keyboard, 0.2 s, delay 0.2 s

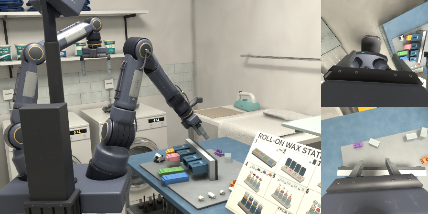R 177 464 1606, 56 81 16, 31 -2 -95, 66. L -310 165 1691, 0 100 0, 100 0 -6, 110. Base. Camera 622, -1 20 98, 100 4 0

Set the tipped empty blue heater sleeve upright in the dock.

R> a15 f3 s20 i1 e1 l4
